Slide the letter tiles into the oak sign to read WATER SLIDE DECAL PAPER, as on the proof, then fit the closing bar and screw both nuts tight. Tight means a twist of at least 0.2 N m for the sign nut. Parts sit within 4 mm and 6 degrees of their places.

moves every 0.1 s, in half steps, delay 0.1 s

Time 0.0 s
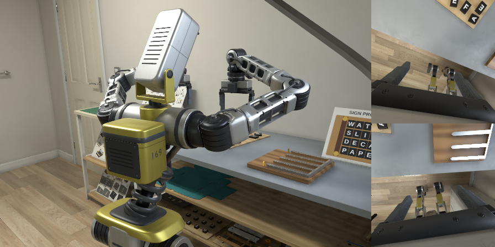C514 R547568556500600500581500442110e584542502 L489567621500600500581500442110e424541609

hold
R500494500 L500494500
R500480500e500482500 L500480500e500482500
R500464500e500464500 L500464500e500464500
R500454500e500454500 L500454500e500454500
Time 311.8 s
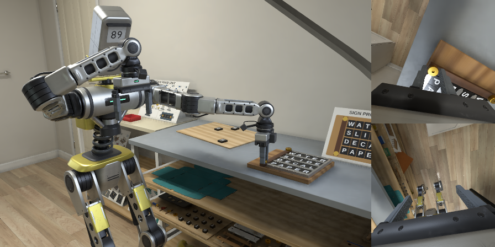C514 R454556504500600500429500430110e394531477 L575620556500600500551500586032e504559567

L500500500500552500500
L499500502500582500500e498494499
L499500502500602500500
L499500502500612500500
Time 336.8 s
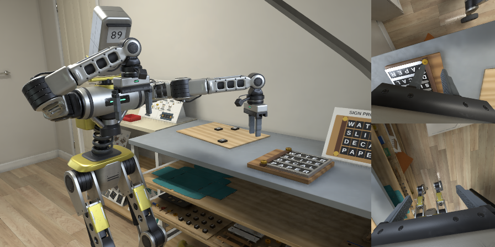C514 R454556504500600500429500430110e394531477 L566592561500600500472500596040e494542561

done
